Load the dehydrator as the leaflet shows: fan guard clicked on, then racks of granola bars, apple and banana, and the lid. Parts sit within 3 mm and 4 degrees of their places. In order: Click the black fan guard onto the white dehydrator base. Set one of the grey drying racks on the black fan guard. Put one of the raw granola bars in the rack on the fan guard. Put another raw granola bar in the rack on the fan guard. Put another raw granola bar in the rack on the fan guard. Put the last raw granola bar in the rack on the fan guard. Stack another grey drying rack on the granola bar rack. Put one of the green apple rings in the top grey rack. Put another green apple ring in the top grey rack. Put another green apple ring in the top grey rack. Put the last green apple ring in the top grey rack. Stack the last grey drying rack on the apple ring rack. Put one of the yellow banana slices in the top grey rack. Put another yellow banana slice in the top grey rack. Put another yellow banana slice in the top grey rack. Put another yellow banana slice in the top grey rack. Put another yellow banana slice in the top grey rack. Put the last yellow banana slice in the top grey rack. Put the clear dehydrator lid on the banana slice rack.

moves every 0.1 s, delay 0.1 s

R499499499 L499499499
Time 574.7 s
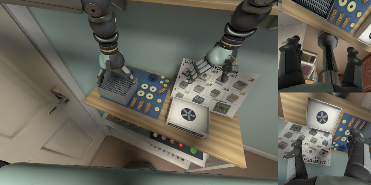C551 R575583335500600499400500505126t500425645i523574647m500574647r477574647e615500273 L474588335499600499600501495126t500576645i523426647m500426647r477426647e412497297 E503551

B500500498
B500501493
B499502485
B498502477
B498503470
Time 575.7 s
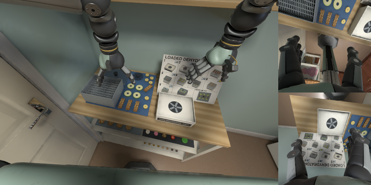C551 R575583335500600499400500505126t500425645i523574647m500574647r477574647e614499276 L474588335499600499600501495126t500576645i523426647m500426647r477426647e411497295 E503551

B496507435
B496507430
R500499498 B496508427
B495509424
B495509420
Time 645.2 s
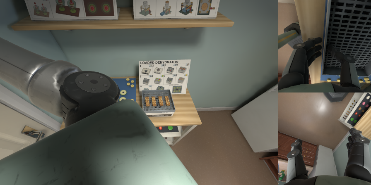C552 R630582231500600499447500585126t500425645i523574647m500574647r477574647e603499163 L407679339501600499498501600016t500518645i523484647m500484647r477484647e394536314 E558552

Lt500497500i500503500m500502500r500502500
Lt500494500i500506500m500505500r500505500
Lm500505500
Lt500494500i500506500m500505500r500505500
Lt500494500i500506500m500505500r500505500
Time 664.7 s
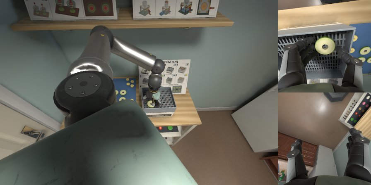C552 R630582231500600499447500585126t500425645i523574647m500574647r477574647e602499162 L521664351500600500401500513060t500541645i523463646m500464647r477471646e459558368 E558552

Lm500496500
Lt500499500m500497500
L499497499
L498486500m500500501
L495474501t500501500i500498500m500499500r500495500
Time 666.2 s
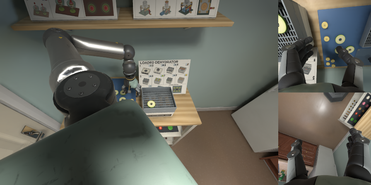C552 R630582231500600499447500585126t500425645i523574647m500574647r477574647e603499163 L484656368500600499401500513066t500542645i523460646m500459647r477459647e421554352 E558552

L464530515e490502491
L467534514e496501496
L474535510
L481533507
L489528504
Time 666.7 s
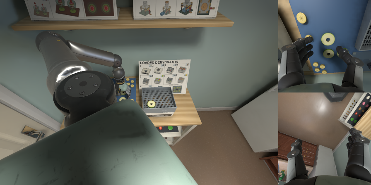C552 R630582231500600499447500585126t500425645i523574647m500574647r477574647e603499163 L467675375500600499401500513066t500543645i523460646m500459647r477459647e417556348 E558552

L494523501
L497512499
L499502498
hold
hold
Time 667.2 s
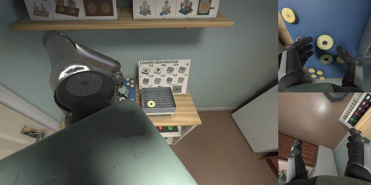C552 R630582231500600499447500585126t500425645i523574647m500574647r477574647e603499162 L464683376500600499401500513066t500543645i523460646m500459647r477459647e420556351 E558552

hold
hold
L500509499
L500518499
L500517499
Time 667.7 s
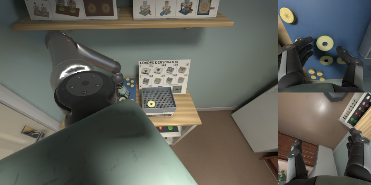C552 R630582231500600499447500585126t500425645i523574647m500574647r477574647e603499163 L464686377500600499401500513066t500543645i523460646m500459647r477459647e422556352 E558552

L500511499t500498500i500502501m500502500r500502500
L499506499t500495500i500505501m500505500r500505500
Li500505500
Lt500495500i500505500m500505500r500505500
L498501499500500500500t500495500i500505500m500505500r500505500
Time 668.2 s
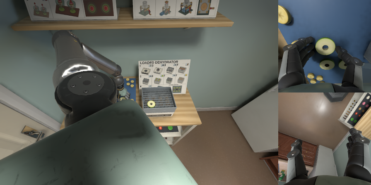C552 R630583231500600499447500585126t500425645i523574647m500574647r477574647e603499163 L465691377501600499401501513060t500539645i523463647m500461647r477463647e426558355 E558552

Lt500495500i500505500r500505500
Lt500495500i500505500m500505500r500505500
Lt500495500m500505500r500505500
Lt500495500m500505500
Lt500495500m500506500
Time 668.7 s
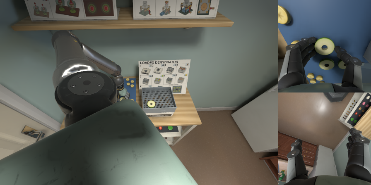C552 R630583231500600499447500585126t500425645i523574647m500574647r477574647e603499163 L464691377501600499401501513055t500537645i523469647m500464647r477466647e426558355 E558552

hold
Lt500498499m500501499r500501499
Lt500496499i500502499m500503499r500502499
hold
Li500503500
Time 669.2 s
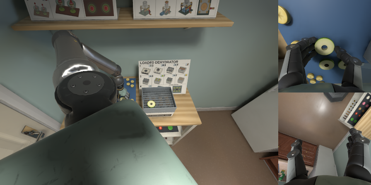C552 R630583231500600499447500585126t500425645i523574647m500574647r477574647e603499163 L464691377500600499401501513054t500536645i523470646m500464647r477469646e426558355 E558552

Lt500496500
hold
hold
L500500499
hold
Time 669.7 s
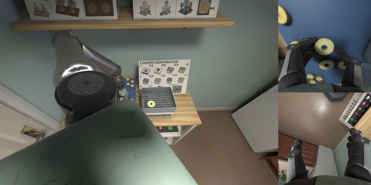C552 R630583231500600499447500585126t500425645i523574647m500574647r477574647e603499163 L464691377500600499401500513054t500536645i523472646m500464646r477469646e426558355 E558552

hold
L500499498
hold
Lm500504500r500501500
hold
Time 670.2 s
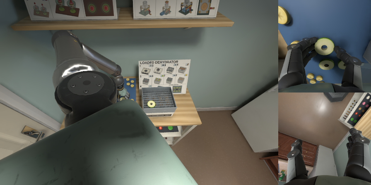C552 R630582231500600499447500585126t500425645i523574647m500574647r477574647e603499163 L464691376500600499401500513053t500535645i523472647m500464646r477469646e426557355 E558552

Li500501500
Lm500503500r500501500
L500499499
L501496499
L504486499
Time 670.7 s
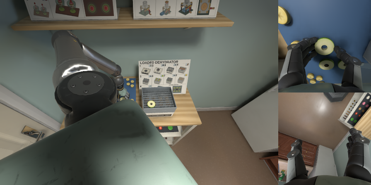C552 R630582231500600499447500585126t500425645i523574647m500574647r477574647e603499163 L464691376500600499401501513053t500535645i523472647m500465647r477471646e426557355 E558552

L509474498500501500500t500498500e490493496
L517465497500503500500
L525460496500504500500
L530458497500505500500
L531457497500506501500
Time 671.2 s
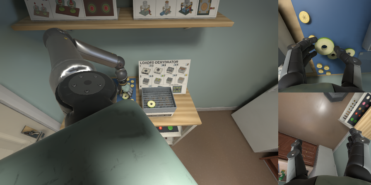C552 R630582231500600499447500585126t500425645i523574647m500574647r477574647e603499163 L474674376501600500402501518053t500535645i523472647m500465647r477471646e422555352 E558552

L531459496500506501500
L533460496500506500500
L536463495500506500500
L540468495500507501500
L546481495500509501500
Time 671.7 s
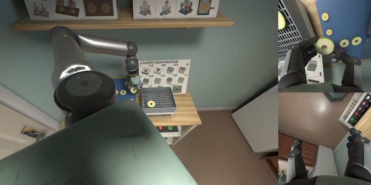C552 R630582231500600499447500585126t500425645i523574647m500574647r477574647e603499163 L492653375501600500405500530053t500535645i523472647m500465647r477471646e425554355 E558552

L549494495500509501500
L548506495500509500500e548502521
L543515495500508500500e545502516
L530522496500506500500e538505511
L517526497
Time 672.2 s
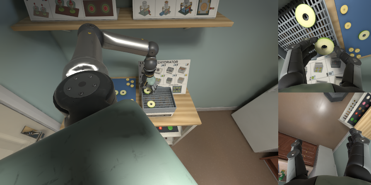C552 R630583231500600499447500585126t500425645i523574647m500574647r477574647e602499162 L517654373499600500411499545053t500535645i523472647m500465647r477471646e448555365 E558552

L507523498
L501517499
L499508499
L499502499
hold
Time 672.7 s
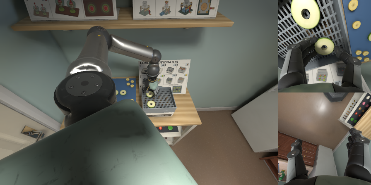C552 R630582231500600499447500585126t500425645i523574647m500574647r477574647e602499162 L520664373499600500411500546053t500535645i523472647m500465647r477471646e456559367 E558552

hold
hold
hold
hold
L499498498
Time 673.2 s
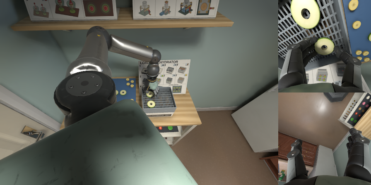C552 R630583231500600499447500585126t500425645i523574647m500574647r477574647e602499162 L520664373499600500411500546053t500535645i523472647m500465647r477471646e455559367 E558552

hold
L499499499
hold
hold
L500500499500501500500t500499500m500501500
